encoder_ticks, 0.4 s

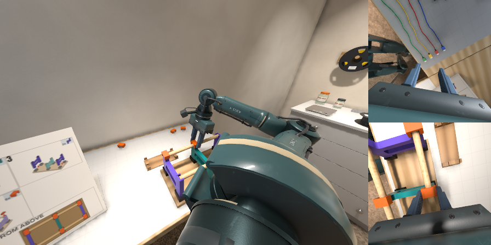R joints 110 117 -95 119 -81 98 -55, 250 -481 122, 11 19 -97, 86 -51 0, 34. L joints 134 74 -107 126 -65 103 -22, 319 301 226, 0 0 -100, 97 26 0, 45. Torso joints 313. Base. Head -60 29. Camera 75 -78 467, 44 -76 -49, -86 -50 0
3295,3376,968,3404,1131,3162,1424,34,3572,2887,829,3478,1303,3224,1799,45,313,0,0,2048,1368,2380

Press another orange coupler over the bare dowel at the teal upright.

3293,3371,978,3403,1136,3172,1430,0,3572,2887,829,3478,1303,3224,1798,45,313,0,0,2048,1369,2380
